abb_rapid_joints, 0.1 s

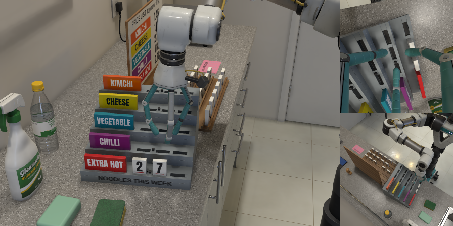R joints 105 26 -99 121 95 -82 43, 477 14 131, 7 1 -100, 64 77 5, 41, tips 0 -27 199, 23 13 200, -24 14 200. Torso joints 405. Base. Camera 227 921 728, 22 -84 -49, -97 -26 0
MoveAbsJ [104.6,26.3,-98.7,121.0,95.3,-81.6,43.4], vmax, fine, tool0;
g_MoveTo 40.9;
Set_thumb [0.0,-26.6,199.3];
Set_index [23.2,13.1,199.6];
Set_middle [-23.7,13.7,199.7];
Set_torso [404.8];
Set_base [0.0,0.0,0.0];

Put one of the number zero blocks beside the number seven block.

MoveAbsJ [106.5,34.4,-95.9,125.7,98.4,-83.2,28.8], vmax, fine, tool0;
g_MoveTo 41.1;
Set_index [23.1,13.0,199.6];
Set_middle [-23.7,13.5,199.9];
Set_base [0.0,0.3,0.0];
